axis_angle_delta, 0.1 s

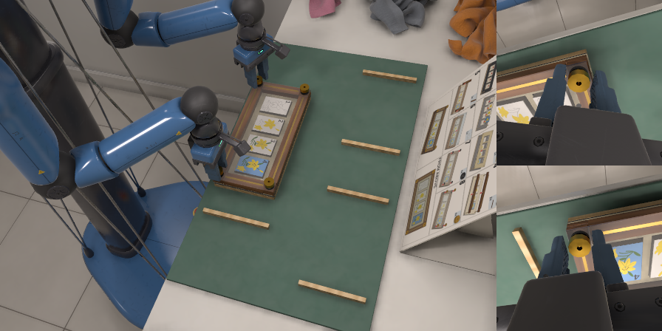R 321 -22 71, 0 -1 -100, 2 100 -1, 29. L 320 273 70, 0 0 -100, 44 90 0, 29. Base. Camera 724 -620 1074, -27 51 -82, 94 33 -11

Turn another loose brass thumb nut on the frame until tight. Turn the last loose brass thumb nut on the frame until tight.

right position: 0.0 0.0 0.0; rotation: 0.06 -0.07 1.00 0.5; gripper: 1.0
left position: 0.0 0.0 0.0; rotation: 0.07 -0.09 0.99 0.4; gripper: 0.9
base: 0.0 0.0 0.0
